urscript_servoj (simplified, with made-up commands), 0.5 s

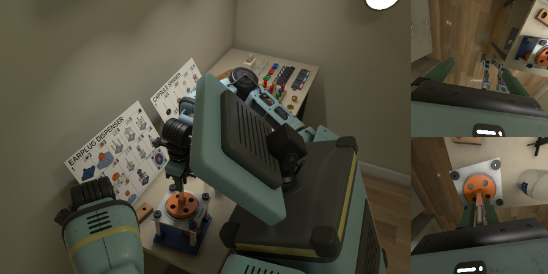R joints 139 25 -96 109 -70 87 77, 424 -65 245, 1 0 -100, 10 -100 1, 24. L joints 12 135 35 113 135 -84 41, 398 291 356, 0 -1 -100, 0 -100 1, 110. Torso joints 408. Base. Camera 41 583 1048, 33 -70 -63, -91 -43 1
right: servoj([2.4320, 0.4337, -1.6779, 1.8990, -1.2148, 1.5211, 1.3385])
right: rq_move(199)
left: servoj([0.2028, 2.3505, 0.6118, 1.9686, 2.3525, -1.4724, 0.7090])
left: rq_move(0)
set_torso([0.408])
set_base([0.000, 0.000, 0.0000])

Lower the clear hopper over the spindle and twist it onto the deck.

right: servoj([2.5309, 0.4651, -1.5790, 1.8105, -1.0874, 1.6676, 1.2666])
right: rq_move(190)
left: servoj([0.2016, 2.3527, 0.6128, 1.9680, 2.3534, -1.4718, 0.7097])
set_base([0.000, 0.000, -0.0003])
